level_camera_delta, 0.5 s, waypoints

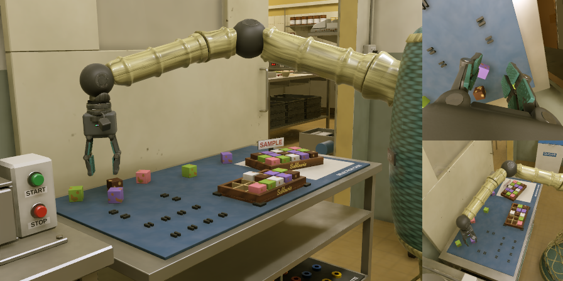R -294 303 1197, 1 100 0, -100 1 -10, 52. Camera 427, 0 19 98, 100 2 0

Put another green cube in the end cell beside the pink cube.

R407528565501494501500
